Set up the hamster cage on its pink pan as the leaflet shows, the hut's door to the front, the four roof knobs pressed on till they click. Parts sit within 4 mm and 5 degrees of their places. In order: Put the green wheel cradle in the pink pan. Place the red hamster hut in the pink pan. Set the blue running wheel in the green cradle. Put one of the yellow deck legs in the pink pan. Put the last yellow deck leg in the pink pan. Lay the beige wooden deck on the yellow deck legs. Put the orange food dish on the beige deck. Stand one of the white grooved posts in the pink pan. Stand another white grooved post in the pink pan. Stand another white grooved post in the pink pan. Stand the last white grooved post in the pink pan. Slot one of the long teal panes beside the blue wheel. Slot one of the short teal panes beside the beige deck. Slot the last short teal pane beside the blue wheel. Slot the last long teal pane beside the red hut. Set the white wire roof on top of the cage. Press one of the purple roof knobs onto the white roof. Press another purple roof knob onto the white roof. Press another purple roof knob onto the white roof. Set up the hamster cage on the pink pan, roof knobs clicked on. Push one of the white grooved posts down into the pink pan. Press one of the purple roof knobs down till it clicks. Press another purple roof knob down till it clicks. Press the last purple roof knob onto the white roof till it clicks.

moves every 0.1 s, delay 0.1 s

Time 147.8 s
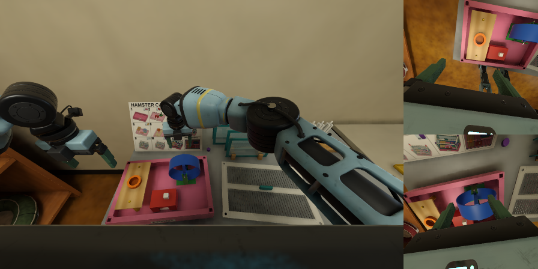C545 R474619354499600501599501510077e538548312 L415589310501600502600499501110e359542261 E500545

B551468500
B547470500
B541474500
B533479500
B524485500
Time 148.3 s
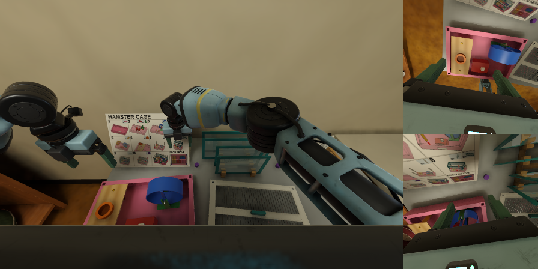C545 R474619353499600501599501510077e536548309 L415589310501600502600499501110e358542259 E500545

B513492499
hold
hold
hold
hold
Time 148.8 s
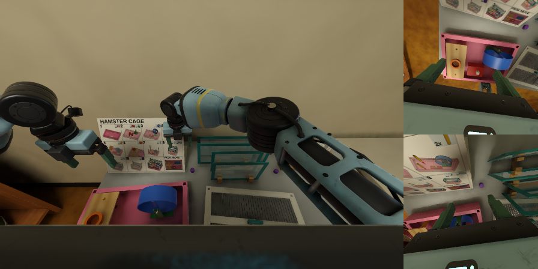C545 R474619354499600501599501510077e536548309 L415589310501600502600499501110e357542258 E500545

R501501502
hold
hold
hold
R510499500500498500460
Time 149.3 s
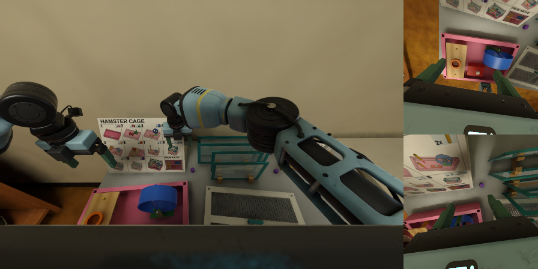C545 R474619354499600501599501510077e536548309 L415589310501600502600499501110e357542258 E500545

R523498501500495500460
R537497501500492500462
R546496501500489500500
R552495501500487500500e551488505
R553495501499487500500e550488502
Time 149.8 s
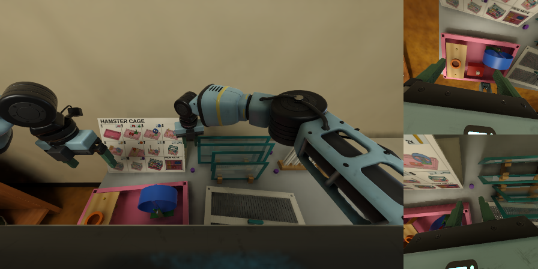C545 R491617354499600502597501524035e558544312 L415589310501600502600499501110e357542258 E500545

R554495501499487499500e549491498
R554497501499487499500e548495495
R553494502500488500500e546493492
R553496501500488500500e544495490
R553496501500487499500e542496487
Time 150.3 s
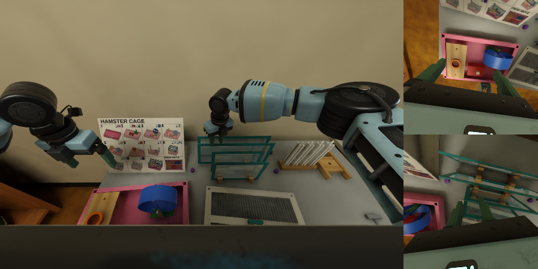C545 R521615355499600501588500547035e584540309 L415589310501600502600499501110e357542258 E500545

R554496501499487499500e540497485
R554495501499487500500e538497484
R553496501500488500500e536498482
R553495502500488500500e533498481
R553495501500487499500e530498481
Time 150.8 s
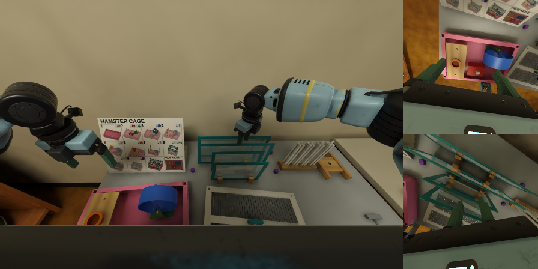C545 R551612355499600501574500567035e605539300 L415589310501600502600499501110e357542258 E500545

R554496501500487499500e529500481
R553495502500487500500e526500481
R553495502500488500500e523500481
R553495501500488500500e521501481
R554497501500487499500e519502482
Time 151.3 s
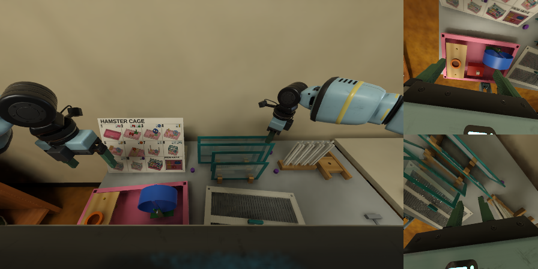C545 R580610356500600500556500583035e619539289 L415589310501600502600499501110e357542258 E500545

R553496502500487499500e516502484
R553495502500487500500e514501485
R553495502500487500500e511501487
R554496501500487499500e509502489
R553496502501487499500e507502492
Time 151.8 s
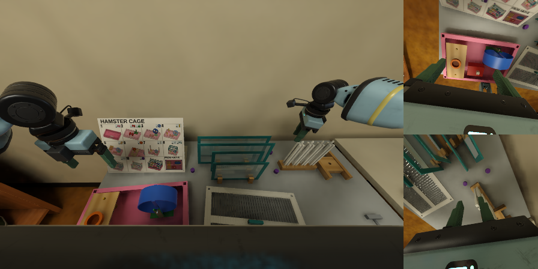C545 R610607356500600500534500594035e626540282 L415589310501600502600499501110e357542258 E500545

R553496502501487500500e504502495
R553495502500488500500
R554495502500487499500
R552499501500487499500
R544505501501489499500
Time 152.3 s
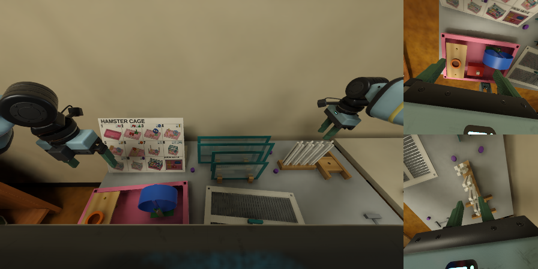C545 R639605357500600500510500599035e626542282 L415590311501600502600499501110e357542258 E500545

R533512502501492499500
R518516502500496499500
R505515501
R500509500
R500502500500500500500
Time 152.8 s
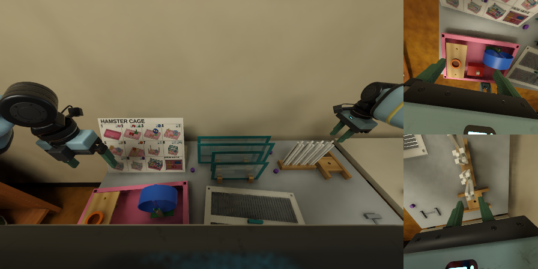C545 R651611357501600500500500600035e623547286 L415590311501600502600499501110e357542258 E500545

R500500500
hold
hold
hold
R499511500500499500500
R498523499
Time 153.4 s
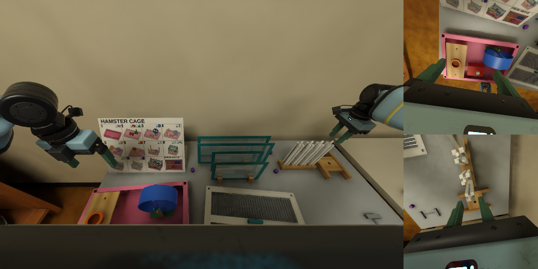C545 R651612357500600500500500600035e622548287 L415590311501600502600499501110e357542258 E500545

R498533499
R499536500
R500530500e492513507
R500519501
R501509500
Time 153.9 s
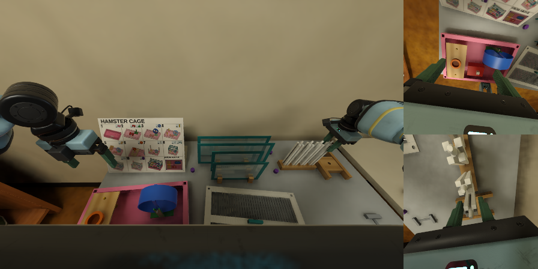C545 R651628357501600500499500600035e619555289 L415590310501600502600499501110e357542258 E500545

R500503500
R500500500
R500500500500500500465
hold
hold
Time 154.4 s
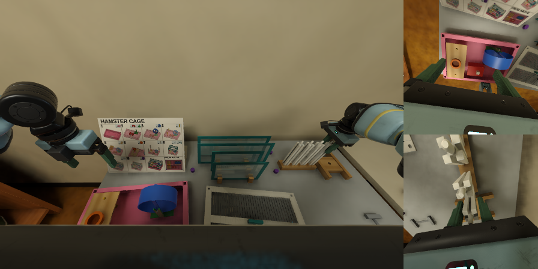C545 R651630357500600500499500600024e619556289 L415589310501600502600499501110e357542258 E500545

hold
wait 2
R500490500
R500478500
R499463500
R499453500
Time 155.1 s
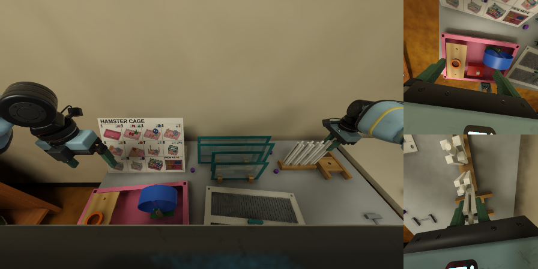C545 R651623357501600500500500600024e622551287 L415589310501600502600499501110e357542258 E500545

R500447500
R500446500
R500445500e500473498
R500445501
R499445501
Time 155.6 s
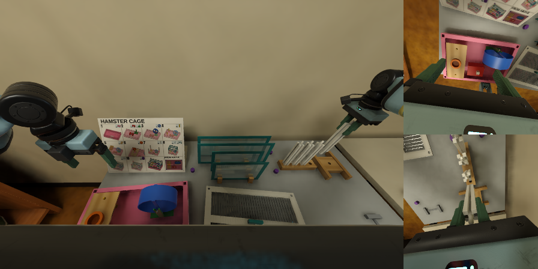C545 R651594357500600500500500600024e623537285 L415589310501600502600499501110e357542258 E500545

R499446500
R498446500500499499500
R495449500
R484463498
R474480495e512487483
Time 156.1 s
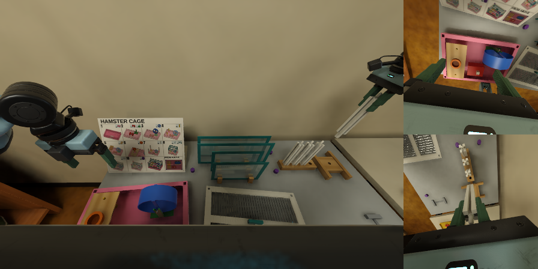C545 R648565357501600500499500600024e619526287 L415589310501600502600499501110e357542258 E500545

R469490492
R460497491
R450503490500499501500
R446506489
R445506488e507501491
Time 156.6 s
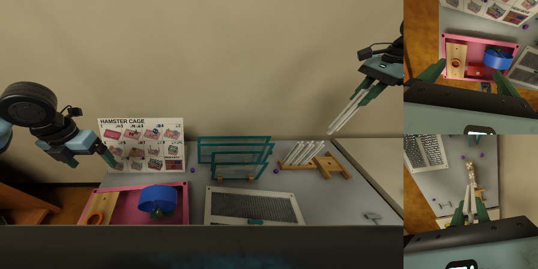C545 R627562353501600501498499600024e627525277 L415589310501600502600499501110e357542258 E500545

R446507488e502496496
R445507489499499501500
R445507489
R445508489500499501500
R446507489
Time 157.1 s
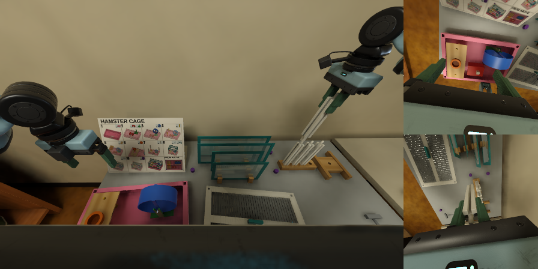C545 R597566347501600500497500600024e626524277 L415589310501600502600499501110e357542258 E500545

R446507489e489494512
R446506490500499501500e485492515
R446506490e483493516
R447506489e481493517
R446507489499499500500e478494520
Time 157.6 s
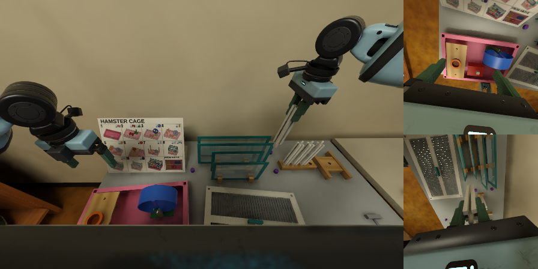C545 R568569341500600501496499600024e618520285 L415589311501600502600499501110e357542258 E500545

R447507489e475495521
R447506489e473494520
R446505489500499501500e469493520
R447508489e466495521
R447506490e464495519
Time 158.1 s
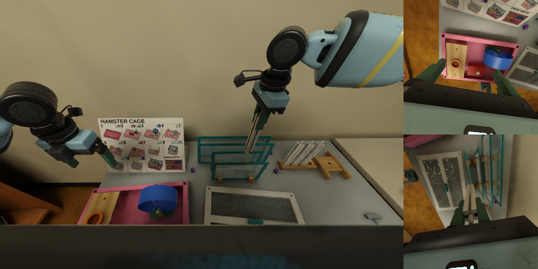C545 R538573335500600500494500600024e602517297 L415590310501600502600499501110e357542258 E500545

R448506490500499500500e462496518
R447505490e459497517
R447506490e457499515
R447505490501499501500e456499512
R447506489e454500510
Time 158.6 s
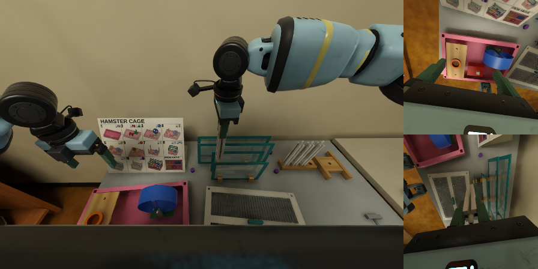C545 R509576330500600500493500600024e579515305 L415589311501600502600499501110e357542258 E500545

R447508489e452503509
R448508490500499500500e452504506
R455519492e457510504
R465533493e466517504
R480544497e480522505
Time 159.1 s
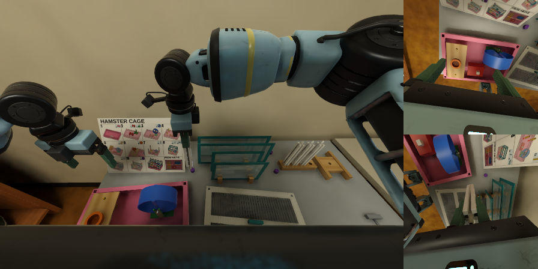C545 R482584325501600501492499600024e555520308 L415589310501600502600499501110e357542258 E500545

R494551499500500501500e492526507
R501546501e498524506
R501537501e498519504
R500526500
R500518500
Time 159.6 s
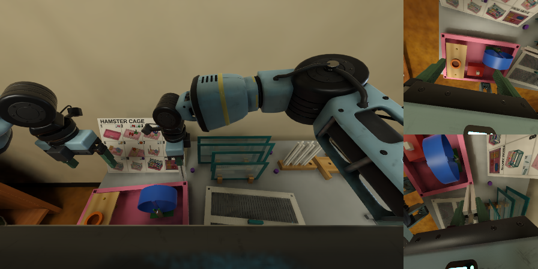C545 R478607324500600501492499600024e551532311 L415589310501600502600499501110e357542258 E500545

R500508500
hold
hold
hold
R501502500
R501504500
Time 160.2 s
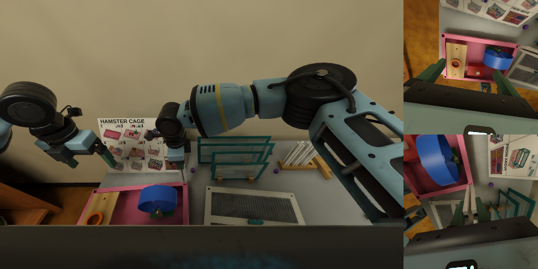C545 R478610324500600501492499600024e551533311 L415589310501600502600499501110e357542258 E500545

R501505500
R500505500
R500505500
R500505500
R500505500
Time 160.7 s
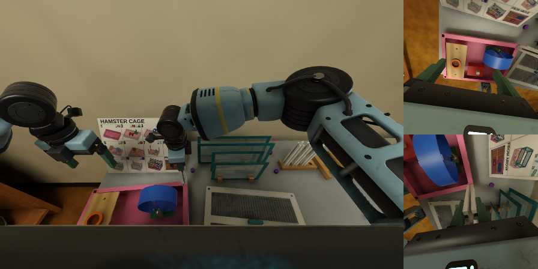C545 R478613324499600501492499600024e551535311 L415589310501600502600499501110e357542258 E500545

R501505500
R500505500
R500506500
R500506500
R501505500
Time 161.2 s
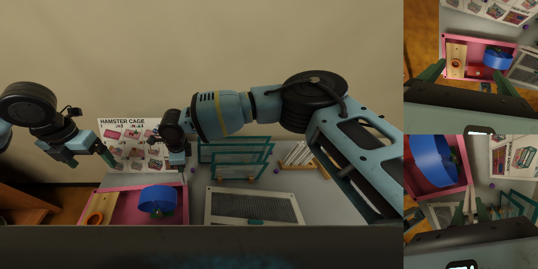C545 R478616324499600501492499600024e550537311 L415589310501600502600499501110e357542258 E500545

R501505500
R501505500
R501505500
R500505500
hold
